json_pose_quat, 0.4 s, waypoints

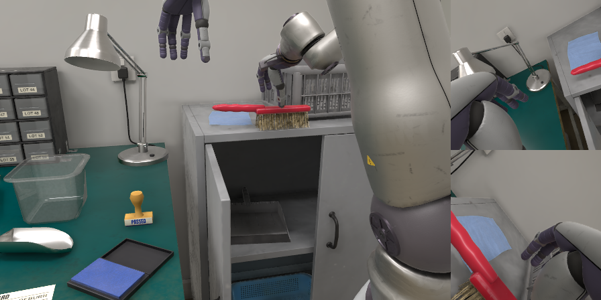R 638 -64 996, 30 -31 -90, 93 -12 35, 75, tips 16 6 137, 27 97 138, 6 98 138, -16 98 134. L 517 241 1121, 0 0 -100, -100 0 0, 106, tips 17 12 136, 28 -115 137, 5 -116 138, -18 -116 134. Camera -154 553 1157, 82 -48 -31, -51 -86 -1
{"right": {"position": [0.638, -0.064, 0.996], "rotation": [0.219, 0.748, 0.626, 0.015], "gripper": 0.075, "thumb": [0.016, 0.006, 0.137], "index": [0.027, 0.097, 0.138], "middle": [0.006, 0.098, 0.138], "ring": [-0.016, 0.098, 0.134]}, "left": {"position": [0.517, 0.241, 1.121], "rotation": [0.000, 0.706, -0.708, 0.000], "gripper": 0.106, "thumb": [0.017, 0.012, 0.136], "index": [0.028, -0.115, 0.137], "middle": [0.005, -0.116, 0.138], "ring": [-0.018, -0.116, 0.134]}}

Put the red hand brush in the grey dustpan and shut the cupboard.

{"right": {"position": [0.636, -0.064, 0.975], "gripper": 0.063, "thumb": [0.016, 0.012, 0.137], "index": [0.026, 0.089, 0.138], "middle": [0.005, 0.092, 0.138], "ring": [-0.016, 0.092, 0.134]}}
